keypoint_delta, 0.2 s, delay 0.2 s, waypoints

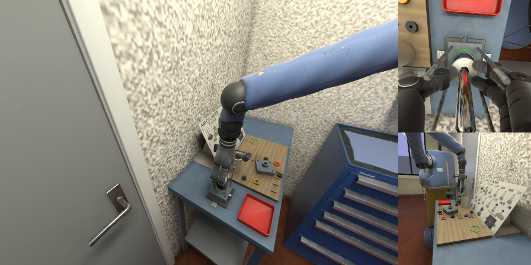R 99 495 403, -1 100 -1, -53 -1 -85, 22, tips 0 -22 175, 15 22 177, -15 22 178. Base. Camera 619, 0 56 83, 100 0 0

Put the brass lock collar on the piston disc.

R500500500511499517489499483t500489501i500510501m500509501 B500500501
